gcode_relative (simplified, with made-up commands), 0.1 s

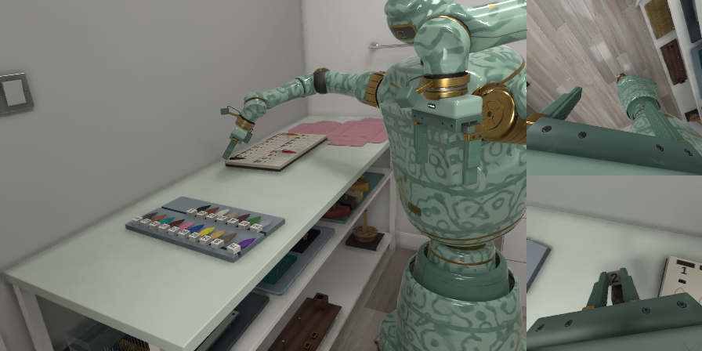R 589 -517 88, 57 -15 -81, -28 -96 -1, 22. L 336 333 251, -4 0 -100, 1 -100 0, 110. Base. Camera 769 889 490, -20 -92 -33, -96 25 -10

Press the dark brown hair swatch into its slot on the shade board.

T1 G91 G1 X-15.9 Y-23.1 Z0.8 A0.2 B-0.2 C-4.7 S0.0
